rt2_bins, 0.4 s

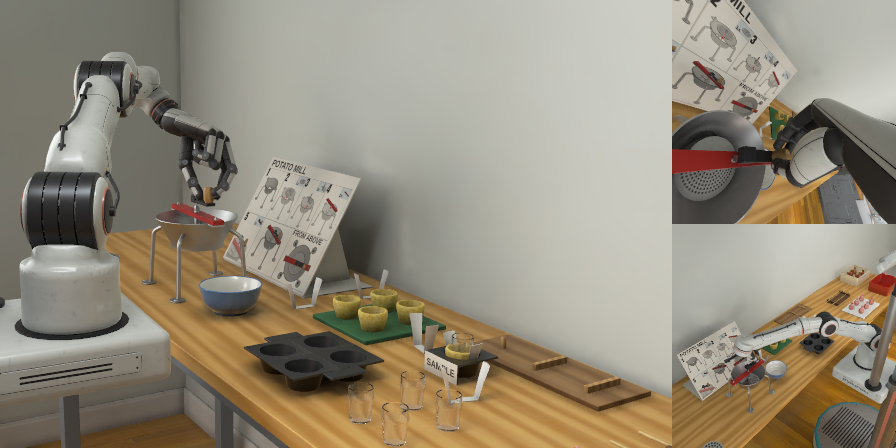R 483 505 239, -9 -40 -91, 87 -49 12, 15, tips 22 47 176, 34 81 177, 8 85 177, -15 61 79, -31 60 72. Base. Camera -243 -1365 576, 48 85 -20, 87 -49 2

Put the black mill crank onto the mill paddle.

0 131 128 125 130 129 141 255 128 128 128 128 128 128 128 128 128 128 128 128 128 128 128 128 128 128
